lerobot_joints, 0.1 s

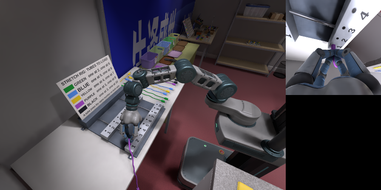R joints 4 -33 58 52 -50 51 -77, 596 405 894, -14 48 -87, -84 40 36, 3, tips 0 -9 158, 10 0 159, 0 14 160, -12 0 159. Torso joints 559. Base. Camera 384 711 1515, 31 -69 -66, -91 -42 1
{"j1.pos": 4.3, "j2.pos": -33.4, "j3.pos": 58.2, "j4.pos": 52.2, "j5.pos": -50.1, "j6.pos": 50.9, "j7.pos": -76.7, "grip.pos": 2, "thumb_x.pos": 0.0, "thumb_y.pos": -8.5, "thumb_z.pos": 158.3, "index_x.pos": 10.2, "index_y.pos": 0.0, "index_z.pos": 159.0, "middle_x.pos": 0.0, "middle_y.pos": 13.5, "middle_z.pos": 159.6, "ring_x.pos": -12.1, "ring_y.pos": 0.0, "ring_z.pos": 159.4, "t1.pos": 559.2, "forward.pos": 0.0, "left.pos": 0.0, "turn_left.pos": 0.0}

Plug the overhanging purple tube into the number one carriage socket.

{"j1.pos": 4.4, "j2.pos": -33.4, "j3.pos": 58.0, "j4.pos": 52.3, "j5.pos": -50.3, "j6.pos": 50.9, "j7.pos": -76.6, "grip.pos": 0, "thumb_x.pos": 0.0, "thumb_y.pos": -12.0, "thumb_z.pos": 156.8, "index_x.pos": 9.7, "index_y.pos": 0.0, "index_z.pos": 155.0, "middle_x.pos": 0.0, "middle_y.pos": 10.5, "middle_z.pos": 155.1, "ring_x.pos": -10.1, "ring_y.pos": 0.0, "ring_z.pos": 154.9, "t1.pos": 559.5, "forward.pos": 0.0, "left.pos": 0.0, "turn_left.pos": 0.0}
